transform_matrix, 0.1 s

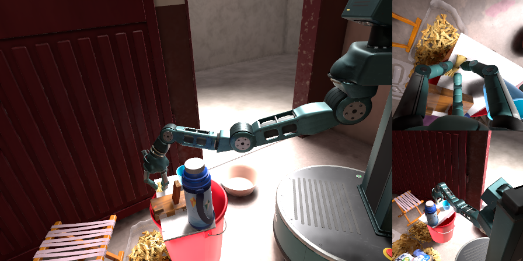R 720 147 345, 0 0 -100, -88 -48 0, 20, tips 0 -20 152, 15 9 151, -15 9 151. Camera 291 795 979, 32 -83 -46, -95 -31 -9
matrix: 0.482 -0.876 0.004 0.720 -0.876 -0.482 0.000 0.147 0.002 -0.003 -1.000 0.345; gripper: 0.020; thumb: 0.000 -0.020 0.152; index: 0.015 0.009 0.151; middle: -0.015 0.009 0.151

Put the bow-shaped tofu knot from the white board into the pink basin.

matrix: 0.482 -0.876 0.003 0.720 -0.876 -0.482 -0.001 0.147 0.002 -0.002 -1.000 0.352; gripper: 0.018; thumb: 0.000 -0.017 0.151
